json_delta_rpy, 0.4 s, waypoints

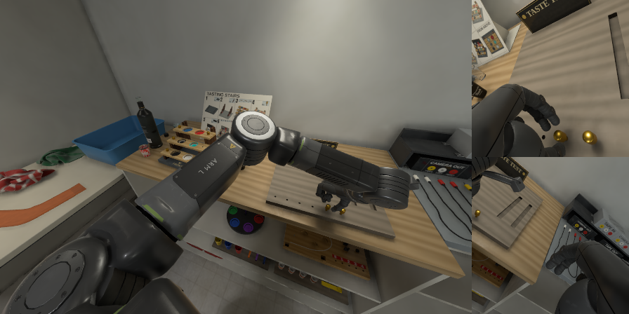R 401 -301 233, 9 2 -100, 96 26 9, 72, tips 15 3 125, 24 90 126, 6 90 125, -10 40 66, -21 39 59. L 538 8 59, 0 0 -100, -69 -72 0, 23, tips 15 -28 124, 24 -66 125, 6 -66 125, -10 -40 66, -21 -39 59. Base. Head 37 34. Camera 85 51 512, 63 50 -59, 60 -80 -3

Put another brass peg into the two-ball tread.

{"right": {"position": {"x": 0.1, "y": -0.5, "z": -0.1}, "rotation": {"roll": 0.0, "pitch": 0.2, "yaw": -0.4}, "thumb": {"thumb_x": 0.1, "thumb_y": 0.1, "thumb_z": 0.0}, "index": {"index_x": 0.0, "index_y": 0.2, "index_z": 0.0}, "middle": {"middle_x": 0.0, "middle_y": 0.2, "middle_z": 0.0}, "ring": {"ring_x": -0.1, "ring_y": 0.1, "ring_z": -0.8}, "little": {"little_x": -0.2, "little_y": -0.1, "little_z": -0.7}}, "left": {"position": {"x": 0.5, "y": 0.2, "z": -11.4}, "rotation": {"roll": -0.2, "pitch": 0.0, "yaw": 0.2}, "thumb": {"thumb_x": 0.0, "thumb_y": 1.0, "thumb_z": 0.0}, "index": {"index_x": -0.1, "index_y": -0.2, "index_z": 0.0}, "middle": {"middle_x": 0.0, "middle_y": -0.2, "middle_z": 0.0}, "ring": {"ring_x": -0.1, "ring_y": 0.4, "ring_z": 0.5}, "little": {"little_x": -0.2, "little_y": -0.1, "little_z": -0.2}}, "base": {"forward": -0.1, "left": 0.1, "turn_left": 0.0}}
